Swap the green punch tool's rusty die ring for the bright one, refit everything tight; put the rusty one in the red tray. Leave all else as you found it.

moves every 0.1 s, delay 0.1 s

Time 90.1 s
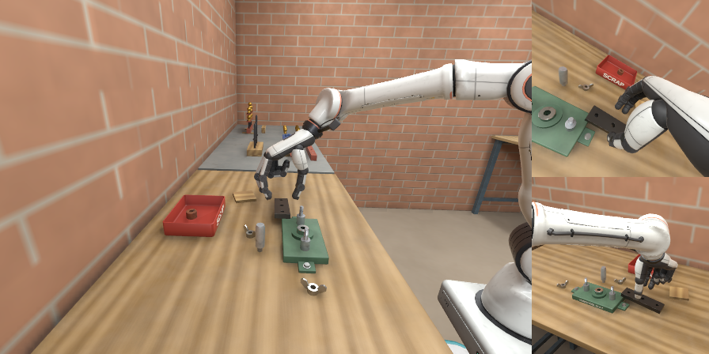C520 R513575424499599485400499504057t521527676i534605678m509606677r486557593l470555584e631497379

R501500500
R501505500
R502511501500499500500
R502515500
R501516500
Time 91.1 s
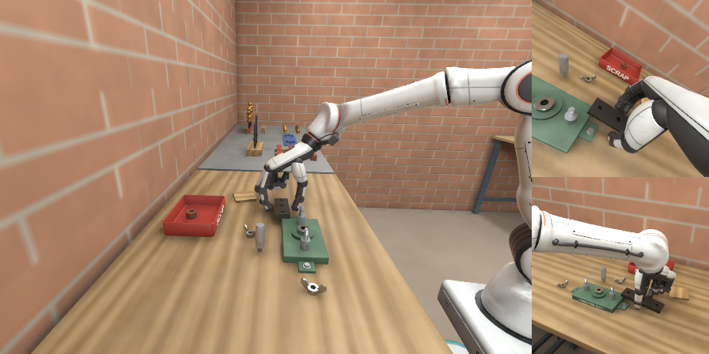C520 R513585424499599485400499503058t521527676i534606678m509606677r486557593l470555585e629498381

hold
Rt500502500i500498500m500499500
Rt500507500i500493500m500493500
Rt500511500i500488500m500489500
Rt500506500i500494500m500494500
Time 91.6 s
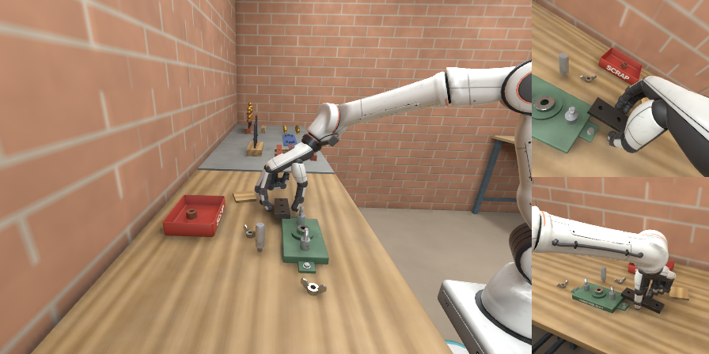C520 R513585424499599485400499503054t521529676i534604678m509605677r486557593l470555585e629498380

Rt500506499r500501499l500501499
Rt501513497i499495498m500496498r500501496l500501497
Rt502524493i498489497m500490496r500500496l501500496
Rt503526493i498487497m500489496r500500496l501501496
Rt503526493i498485497m500487496r500500496l501501496
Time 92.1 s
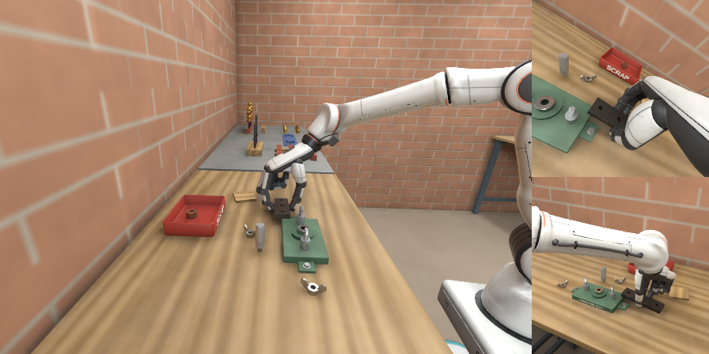C520 R513585424499599485400499503039t521537676i533598678m509598677r486557590l470556582e629498380

R501497500r500501496
R501495500r500501496l501501497
R501491500t503526493r500501496l500501497
R500485500i499486496r500501496l500501497
R500476500
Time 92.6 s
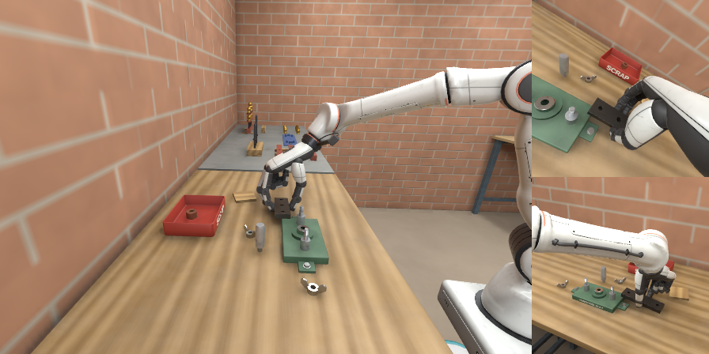C520 R513585424499599485400499503038t521538676i533597678m509597677r486558585l470557577e630498380

R501467499501500501500m499488496r500501497l500501497
R504463489
R508465476502500500500t503525493i498487497r499502498l500501498
R511473463504500499500
R514484456506500499500
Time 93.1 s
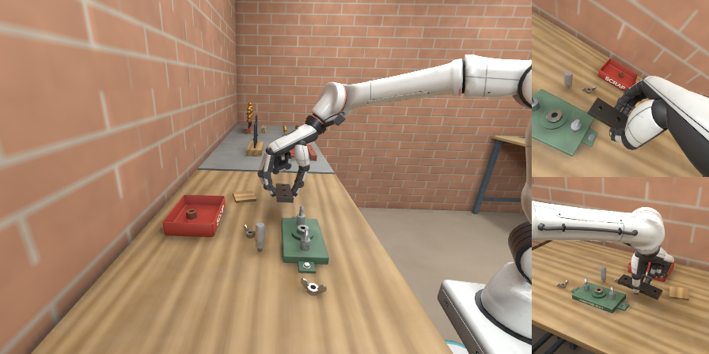C520 R514569419498599487400498503038t521537676i534597678m509597677r486559580l469559573e635495376

R515493452506500500500
R516496451505500500500
R515497455504500499500
R513498459504500499500
R509502471503500500500t502524493m500489496r500501499
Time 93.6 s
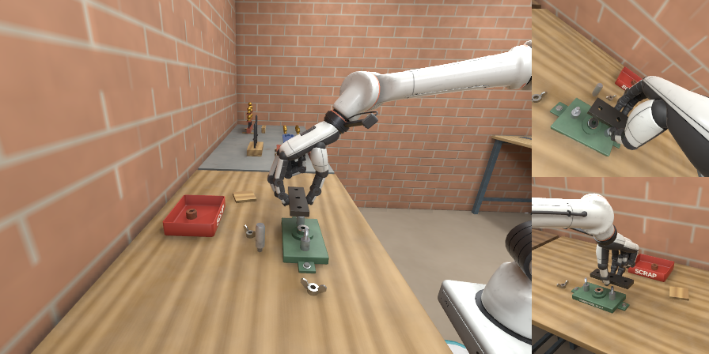C520 R522566395499600497400499504038t522537676i533597678m509597677r485560580l469559573e652493364

R506505483502499500500
R503504493
hold
hold
hold
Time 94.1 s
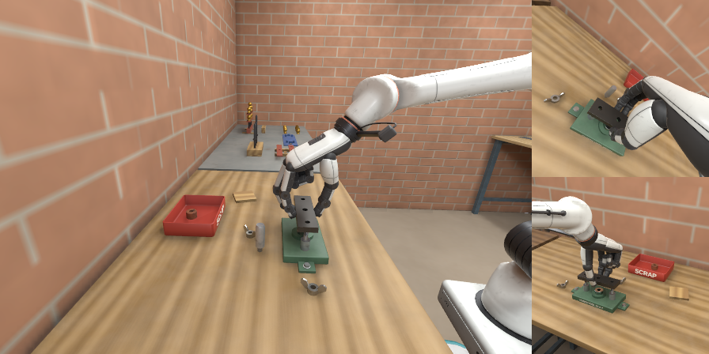C520 R524568386499600501400499503038t522537676i533597678m509597677r486561579l469559572e657493363

hold
hold
R501497501
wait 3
R500498500
R500499500499500500500
R500501500
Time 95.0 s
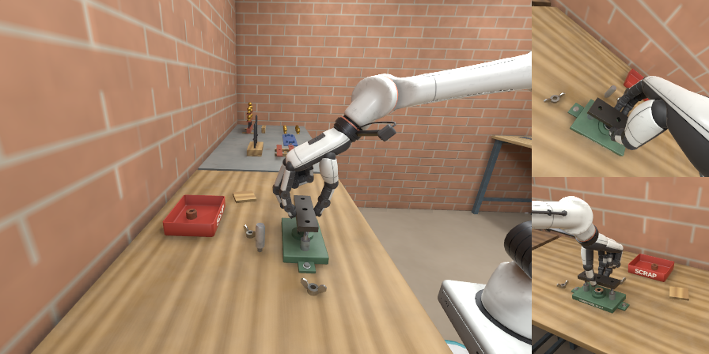C520 R524568386499600501400499503038t522537676i533597678m509597677r486561579l469559572e657493363

R501502500
R501503500
R501503500
R501503500
R501503500
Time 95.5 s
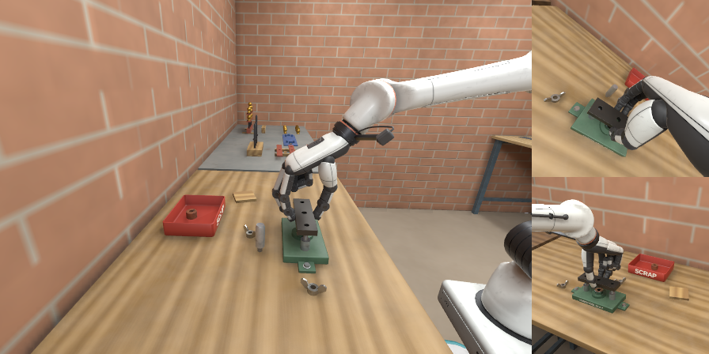C520 R524571386499600500400499503038t522537676i533597678m509597677r486561579l469559572e656493363

R501503500
R501503500
R501503500
R501503500
R501503500
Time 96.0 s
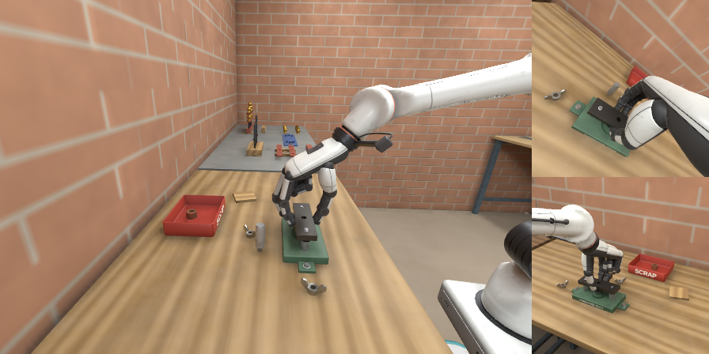C520 R524574386500600500400500503038t522537676i533597678m509597677r486561579l469559572e656493363

R501503500
R501503500
R501502501
hold
hold
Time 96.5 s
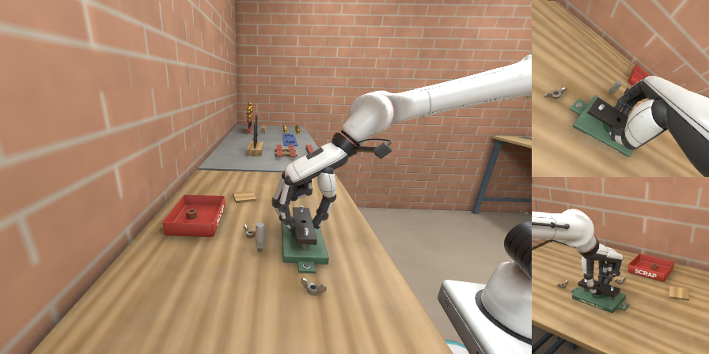C520 R524576386499600500400499503038t522537676i533597678m509597677r486561579l469559572e655493363

R501497500
Rt501524493i499487496
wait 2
R500500500t501522494i499489497m499490497
Rt500510498i499495499m500495499
R501499500t501500500i500501500m500501500
Rt500499500i500501500
Rt500498500i500502500m500502500
Rt500498500i500502500m500502500
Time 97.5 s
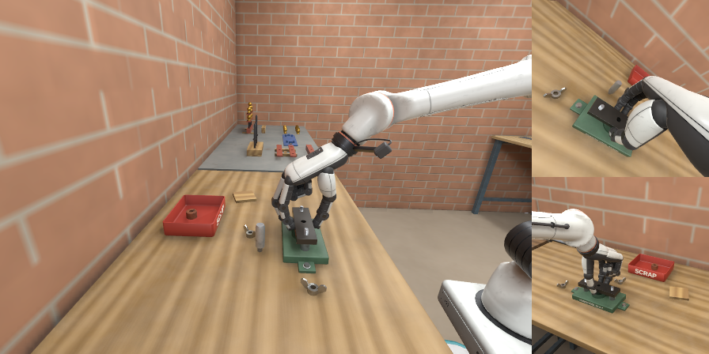C520 R524576386499600500400499503042t521536676i534599678m509599678r486561579l469559572e655493363

Rt500496500i500504500m500504500
Rt500492500i500506500m500507500r500500504l501497504
Rm500505500r501498505l501496505
Rr501497510l500497508
Rr500499506l500499506
R501494501r499500505l501499504
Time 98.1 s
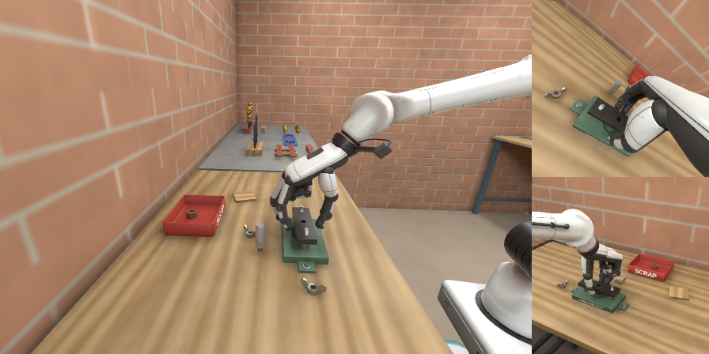C520 R524576386499600500400499503057t521527676i534605678m509606678r487559585l469556578e655493363

R500488501r499500503l501500502
R500483500r500500503l501500503
R501484500r500500503
R501488500r500499502
hold
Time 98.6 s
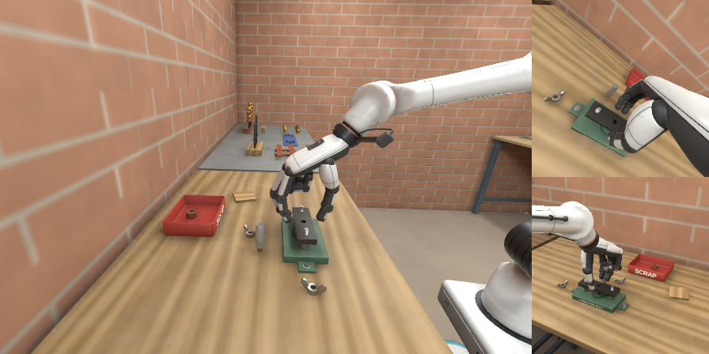C520 R524571386499600500400499503058t521527676i534606678m509606678r486558592l470555584e656493363

Rr500499501
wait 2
Rt500498501i499504501m500498499
Rt500487503i497516503m498481489
Rt500474502i494526502m498461463
Rt501470500i490534498m500460446
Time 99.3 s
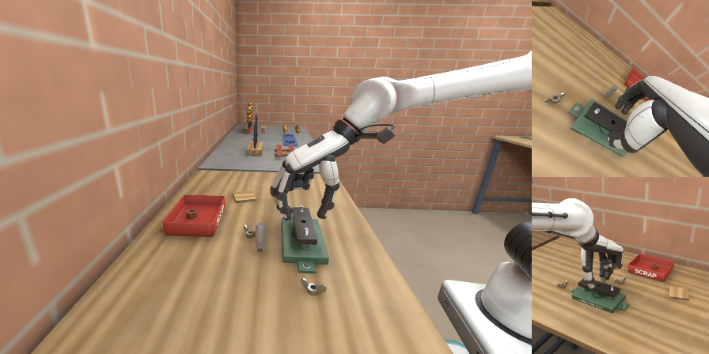C520 R524570386499600500400499503061t521523677i533611679m509601675r486557594l470555584e656493363

Rt501471497i493523497m501479448
Rt500481497i494516496m501496469
Rm501498486
Rm500498491
hold
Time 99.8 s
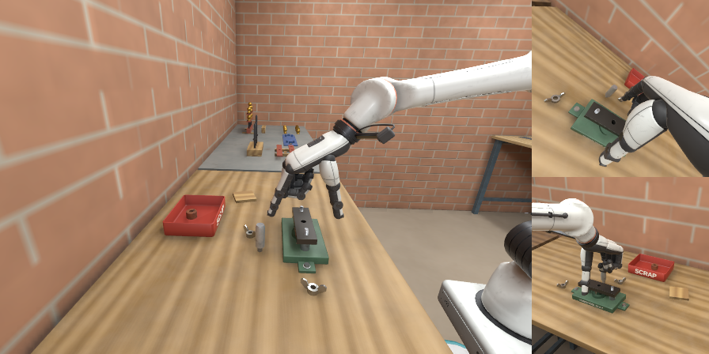C520 R524570386499600500400499503099t521485676i522647677m508563611r486557594l470555584e656493363

hold
hold
R500502493500496500500t500508502i499491502
R500504484500492500500t500513502i499485502
R500507476500489500500t500515501i500484501
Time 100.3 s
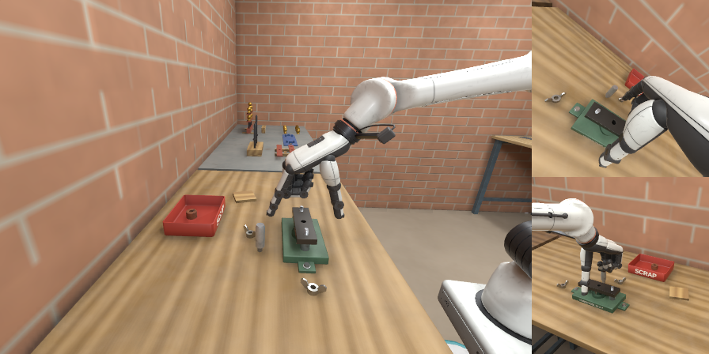C520 R524570385499600500400499501097t521486676i522646677m508561605r486557594l470555584e656493363

R501509470499486500500t500511500i500489500
R501510468499485500500t500508499i500490499
R500510467499485501500t500511500i500488500
R500510467499485501500t500511500i500488500
R500510467499485500500t500512500i500487496
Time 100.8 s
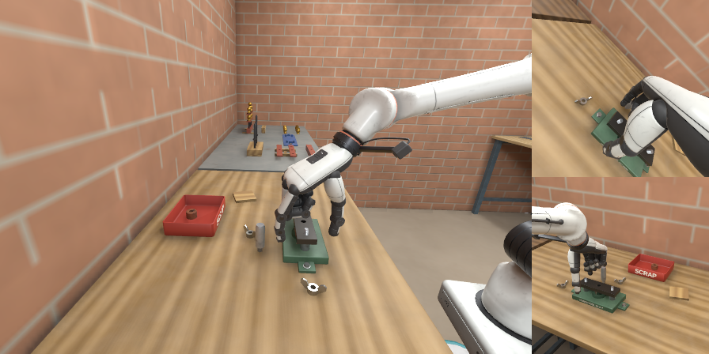C520 R524575369499600500403499476066t521505677i521624678m508561605r486557594l470555584e655493363

R500510467499485500500t500510500i500488490
R500510467499485500500t500509497i501488483
R500510468499485501500t500509492i502489483
R500510471499485501500t501510484i503490489
R501509480499488500500t501508484i501496495
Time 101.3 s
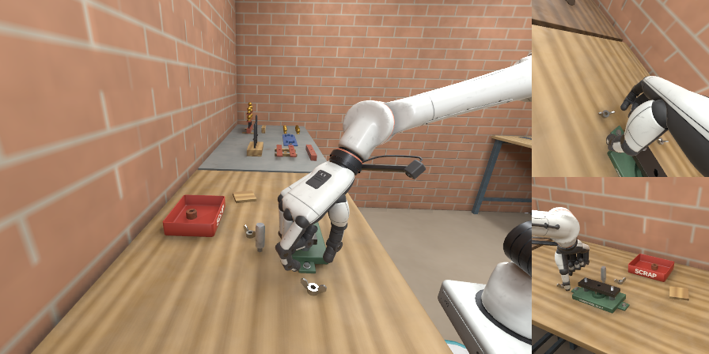C520 R523581351499600500414499449038t522522674i522602661m508561605r486557594l470555584e649493364

R501508489499492500500t500504491i500498499
R500505497t501506492i500497499
R501502500499499500500t500506498i500499500
Rt500504500i501495498m501500499r500500499l500500499
R501499501t500498498i500498500m500501501r500500501l500500501
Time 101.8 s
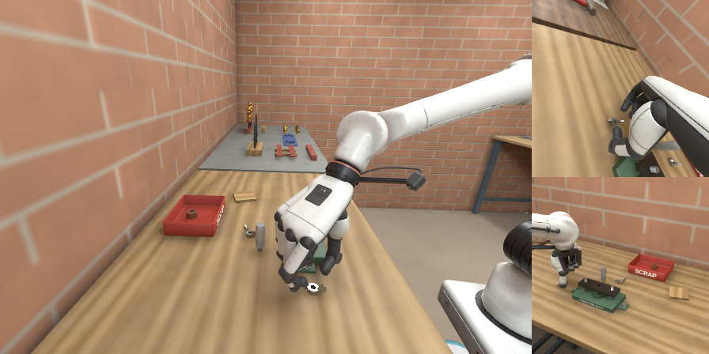C520 R523585345499600500421499438024t523534656i524596656m508561605r486557594l470555584e646493364

Rt501501497
Rt501501497r500500501l501500501
Rt501504499
R501500500500498500500t501505499i501496499m500500499r500500499l501500499
R501500500500494500500t500501500i500499500m501500500
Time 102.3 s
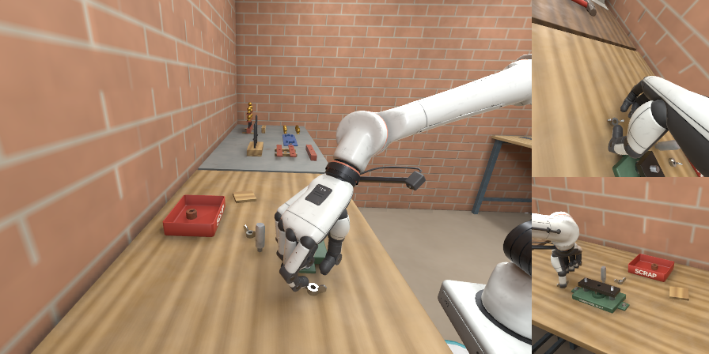C520 R523584345499600499421499438021t524536654i524595656m508562606r486557594l470555585e646493364

R501500501499492500500t500502500i500498500
R502501501499492500500i499502501m500500501
R502502501500495500500i500501500l500500501
R501504501
R501505500
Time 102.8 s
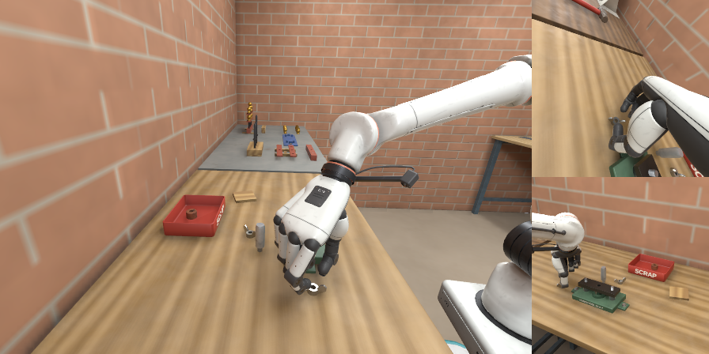C520 R523585345499600499429499430018t524539654i524594657m509562606r486557593l470555584e643493365

R501505500
R500505500
R500505501
R501505501
R502505501
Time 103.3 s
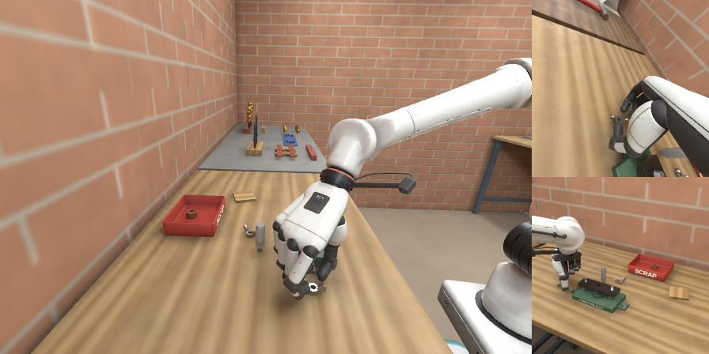C520 R523588345499600499429499430017t524539654i524594656m509562606r486557593l470555585e642493365

R501505500
R500505500
R500505500
R501504501
hold
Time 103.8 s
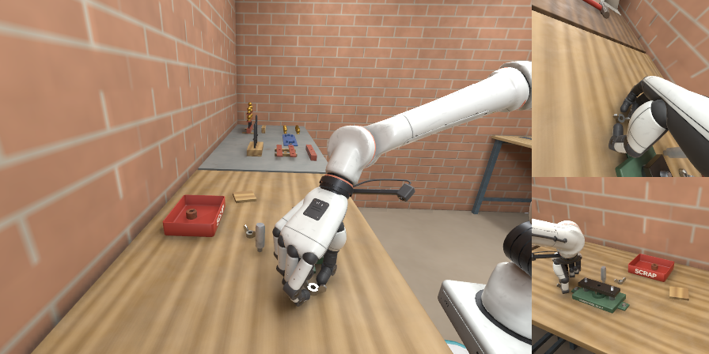C520 R523592345499600499429499430017t524539654i524594656m509562606r486557593l470555585e641493365

hold
Rt500501500
Rt500505500i500496500
hold
Ri500496500
R501500500i500496500
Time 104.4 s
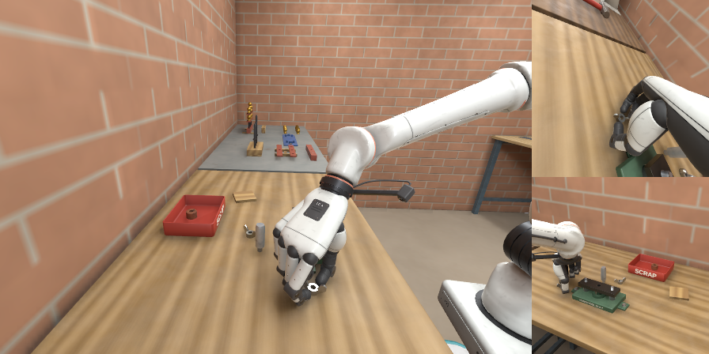C520 R523592345499600499429499430011t524544654i525591656m509562606r486557593l470555585e641493365

Ri500496501
Rt500502501i500496501
Rt500503500i500496500
Rt500503500i500495500
Rt500504500i500495500
hold
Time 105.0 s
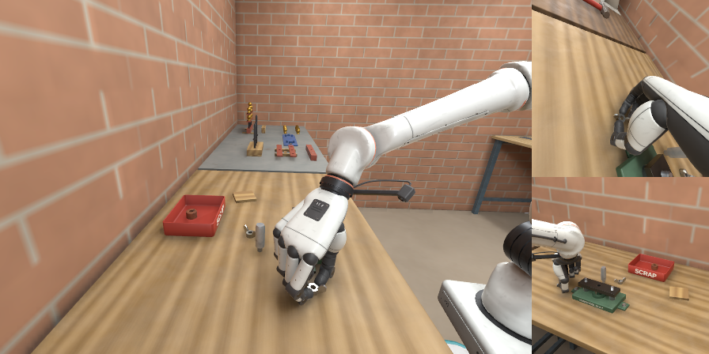C520 R523592345499600499429499430006t524546655i525586656m509562606r486557593l470555585e641493365

Rt500500499i500499499m500500499l500500499
Rt501502498i501497498m500500496r500500497l500501497
Rt501505497i501495497m500499495r500500496l501501496
Rm500500495r500500496
R501495501t501506498i501494498m500500495r500500496l501501496
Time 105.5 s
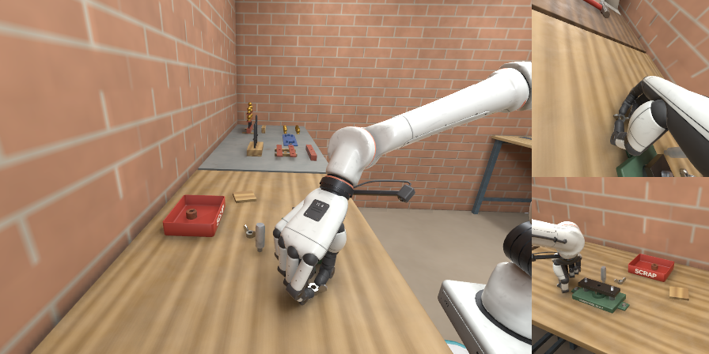C520 R523592345499600499429499430004t524547654i526584655m509562602r486557591l470556582e641494365

R500488501m500500495r500500496
R500480506500502500500m500500496r500501496l501501497
R500474514500505500500t501506498m500500496r500501496l500501497
R500472524500507500500m500500496r500501496l500501497
R499472533500508500500m500500496r500501496l500501497
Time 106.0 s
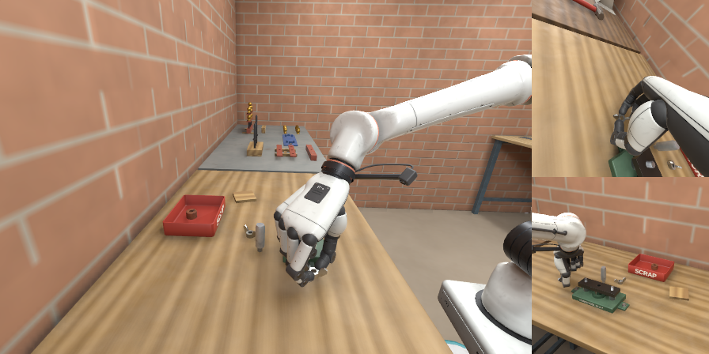C520 R523583349499600499426499433004t525548654i526584656m509562594r486558585l470558577e644493365

R499473538500509500500m500501496r499501496l500501497
R500473539500509500500
R500479535501509500500m500502498r499502498l500501498
R500486533501509499500
R500498521501506499500
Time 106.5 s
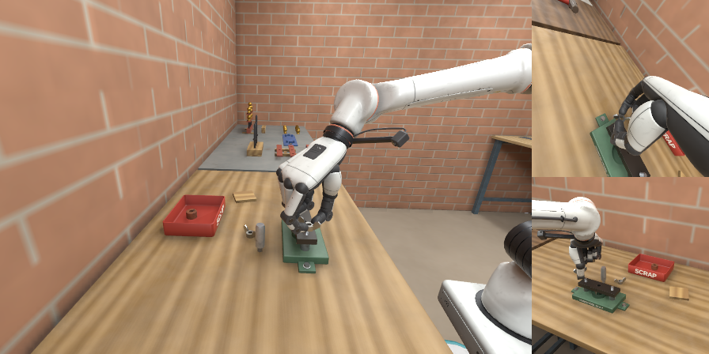C520 R523570369498600499415498447004t525548654i526584656m509563590r486559580l469559573e648493365

R500509509
R500511501
R501505499500500500500
hold
hold
